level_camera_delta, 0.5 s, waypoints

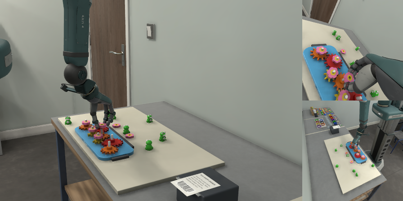R -183 416 1170, 0 100 0, 67 0 74, 28, tips 15 24 125, 24 66 126, 6 67 125. Base. Camera 503, 0 27 96, 100 0 0

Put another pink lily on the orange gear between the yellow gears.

R498501504501499500485t502512497i499492498m500497499
